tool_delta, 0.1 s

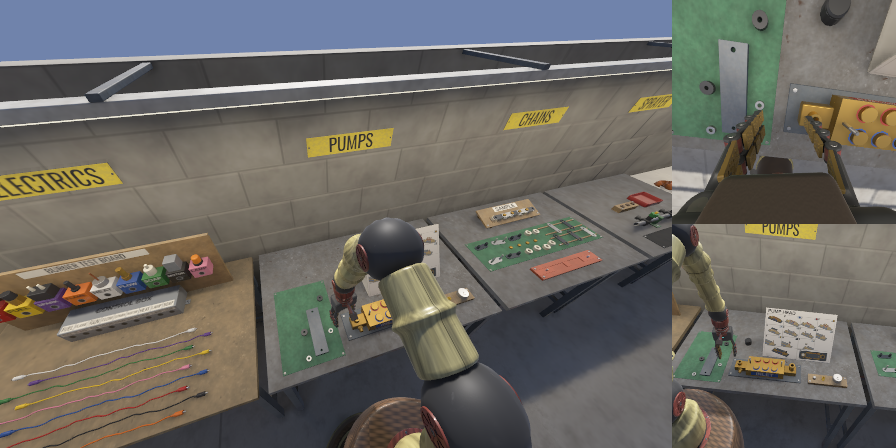R 32 946 418, 1 100 0, 89 -1 46, 65. Base. Camera 1058, 0 69 72, 100 0 0

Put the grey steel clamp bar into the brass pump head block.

R518449515501500508500 B500500500
